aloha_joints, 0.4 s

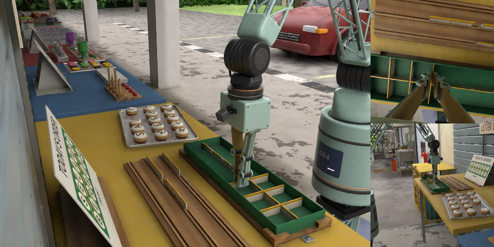R joints -17 34 112 0 34 16, 700 201 36, 0 0 -100, 0 -100 0, 7. Torso joints 24. Camera 1198 912 532, -39 -85 -36, -91 42 -1
[-0.290, 0.591, 1.954, 0.007, 0.600, 0.284, 0.04, 0.024]

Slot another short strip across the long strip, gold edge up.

[-0.290, 0.592, 1.956, 0.008, 0.595, 0.284, 0.11, 0.023]
